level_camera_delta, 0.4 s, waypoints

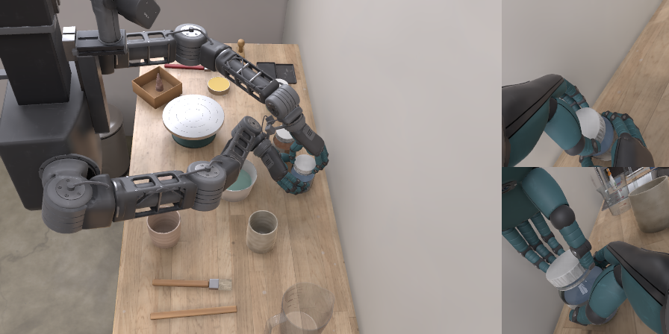R 249 1202 984, 90 44 1, 0 1 -100, 65, tips 15 9 124, 21 88 125, 4 89 125, -12 91 122. L 242 1140 973, -1 100 1, -91 -1 42, 55, tips 15 -11 124, 21 -80 125, 4 -83 125, -13 -78 121. Base. Camera 1249, 5 77 64, 100 -7 0

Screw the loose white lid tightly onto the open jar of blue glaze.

R499502500500500500485t502547487i499472496m500484498r500492500 L497503501500561501485t502465492i498516497m500514497r501503499
